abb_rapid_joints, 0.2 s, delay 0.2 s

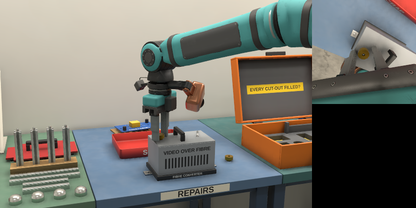R joints -18 -3 108 0 75 167, 590 170 116, 0 0 -100, 51 -86 0, 38. Camera -357 670 454, 87 -45 -23, -46 -89 0
MoveAbsJ [-17.9,-3.3,107.9,-0.2,75.3,167.1], vmax, fine, tool0;
g_MoveTo 38.0;

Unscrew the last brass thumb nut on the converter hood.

MoveAbsJ [-17.9,-3.3,107.8,-0.2,75.3,132.2], vmax, fine, tool0;
g_MoveTo 0.0;
